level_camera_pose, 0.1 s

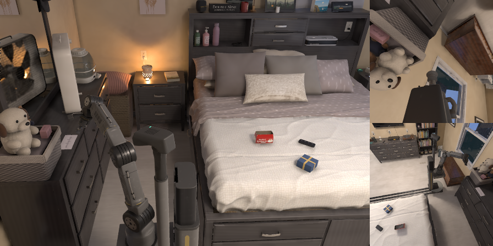R -554 895 1389, -53 85 -4, 76 45 -48, 40. Base. Camera 1406, 0 52 86, 100 -1 0
R361724597447585496576545452040 B500500500

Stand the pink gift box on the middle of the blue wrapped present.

R356727607436577496571557458040
